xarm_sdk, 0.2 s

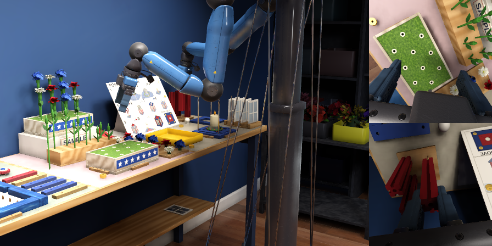R 706 -399 1039, 21 1 -98, -7 100 0, 25. L 392 449 1085, 32 15 -94, 76 -63 16, 94. Base. Camera -957 1899 1425, 57 -80 -21, -81 -58 0
right.set_servo_cartesian([705.7, -398.6, 1038.9, 179.9, 11.9, -176.3])
right.set_gripper_position(227)
left.set_servo_cartesian([391.9, 449.0, 1084.6, 170.4, -18.1, 53.7])
left.set_gripper_position(850)
base.move(0.0, 0.0, 0.0)

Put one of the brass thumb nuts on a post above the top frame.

right.set_servo_cartesian([706.0, -398.7, 1042.9, 179.9, 11.8, -176.3])
right.set_gripper_position(145)
left.set_servo_cartesian([376.2, 490.9, 1046.7, 170.9, -13.4, 61.0])
base.move(0.1, 0.1, 0.0)
